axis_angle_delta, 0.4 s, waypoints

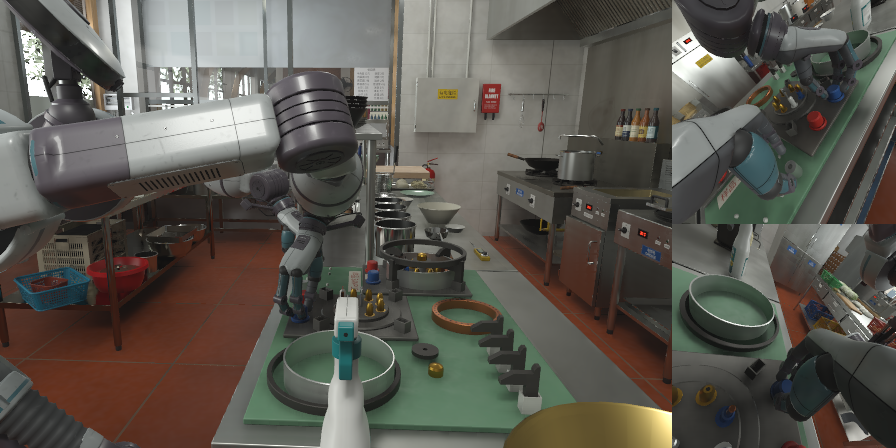R 541 125 55, 0 0 -100, -60 -80 0, 20, tips 22 36 153, 32 75 154, 5 78 154. L 548 332 69, 4 -3 -100, -80 60 -5, 22, tips 22 -28 154, 22 -88 155, 9 -54 93. Camera 530 -849 466, 8 97 -22, 100 -9 1

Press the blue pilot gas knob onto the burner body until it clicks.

right position: 0.1 -0.1 -0.5; rotation: -0.78 0.62 0.07 0.4; gripper: 0.5; thumb: 0.5 4.1 -1.7; index: -0.3 -2.4 -1.0; middle: 0.1 -1.4 -0.5
left position: 0.2 0.0 0.0; rotation: -0.36 0.93 0.03 0.1; gripper: 2.3; thumb: -0.1 0.0 0.0; index: 0.0 0.0 0.0; middle: 0.0 0.0 -0.1
